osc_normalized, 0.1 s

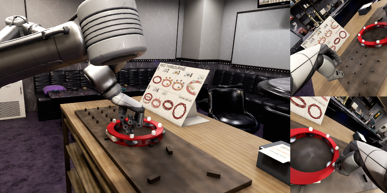R 566 -140 76, 1 0 -100, 94 -34 1, 0, tips 17 39 133, 20 51 134, 6 47 74, -11 45 65. L 558 275 194, 0 0 -100, -94 34 0, 27, tips 15 -29 134, 25 -72 135, 6 -72 135, -11 -44 71. Camera 283 -794 376, 44 87 -24, 89 -45 3

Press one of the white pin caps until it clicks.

[-0.003, -0.002, -0.014, 0.000, 0.000, 0.000, 1.00, 0.000, 0.000, 0.000, 0.000, 0.000, 0.000, 0.000, 0.000, 0.000, 0.000, 0.000, 0.000, 0.000, 0.001, 0.000, 0.000, 0.000, 0.000, 0.48, 0.000, 0.000, 0.000, 0.000, 0.000, 0.000, 0.000, 0.000, 0.000, 0.000, 0.000, 0.000]
